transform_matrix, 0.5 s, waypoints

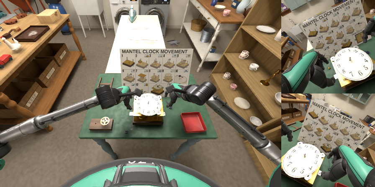R 418 -132 1009, 0 27 -96, 100 1 1, 30, tips 15 14 125, 15 76 125, 6 43 74, -10 40 66, -22 39 60. L 407 53 999, 0 -24 -97, -100 -2 0, 33, tips 15 -15 124, 15 -82 126, 7 -43 74, -10 -40 66, -22 -39 60. Base. Head 0 52. Camera 77 1 1489, 62 0 -78, 0 -100 0
right matrix: -0.012 1.000 0.004 0.418 0.963 0.011 0.270 -0.132 0.270 0.007 -0.963 1.009; gripper: 0.030; thumb: 0.015 0.014 0.125; index: 0.015 0.076 0.125; middle: 0.006 0.043 0.074; ring: -0.010 0.040 0.066; little: -0.022 0.039 0.060
left matrix: 0.016 -1.000 0.003 0.407 -0.970 -0.016 -0.241 0.053 0.241 0.001 -0.971 0.999; gripper: 0.033; thumb: 0.015 -0.015 0.124; index: 0.015 -0.082 0.126; middle: 0.007 -0.043 0.074; ring: -0.010 -0.040 0.066; little: -0.022 -0.039 0.060
base: 0.000 0.000 0.000
head: 0.002 0.899

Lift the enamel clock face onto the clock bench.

right matrix: -0.010 1.000 0.005 0.418 0.962 0.008 0.274 -0.128 0.274 0.008 -0.962 0.999; gripper: 0.018; thumb: 0.015 0.022 0.125; index: 0.015 0.069 0.125; ring: -0.010 0.039 0.064; little: -0.021 0.039 0.060
left matrix: 0.009 -1.000 0.007 0.417 -0.963 -0.010 -0.269 0.050 0.269 -0.004 -0.963 0.997; gripper: 0.017; thumb: 0.015 -0.022 0.125; index: 0.015 -0.069 0.126; ring: -0.010 -0.040 0.067; little: -0.021 -0.039 0.060
head: 0.000 0.898
